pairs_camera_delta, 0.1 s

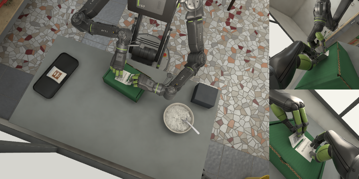R -81 -93 1114, -10 53 84, -22 81 -54, 14, tips 15 33 124, 24 62 126, 6 62 126, -10 40 66, -21 39 60. L -12 -54 1100, -76 -2 65, 55 52 65, 0, tips 15 -40 124, 23 -52 125, 7 -52 125, -10 -43 56, -22 -42 51. Base. Camera 1134, 4 -31 -95

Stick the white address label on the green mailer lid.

R: position x=-2 y=+3 z=+7 rotation rx=+0.1 ry=-0.2 rz=+0.3 grip=+1 thumb thumb_x=+0 thumb_y=-1 thumb_z=+1 index index_x=+0 index_y=-1 index_z=+0 middle middle_x=+0 middle_y=-1 middle_z=+0 ring ring_x=+0 ring_y=+0 ring_z=+0 little little_x=+1 little_y=+0 little_z=+0 | L: position x=+0 y=+0 z=+0 rotation rx=+0.1 ry=+0.1 rz=+0.0 thumb thumb_x=+0 thumb_y=-8 thumb_z=-3 index index_x=+0 index_y=+2 index_z=-1 middle middle_x=-1 middle_y=+4 middle_z=-2 ring ring_x=+0 ring_y=+1 ring_z=+1 little little_x=+0 little_y=+0 little_z=+0 | base forward=+0 left=+0 turn_left=+0.0
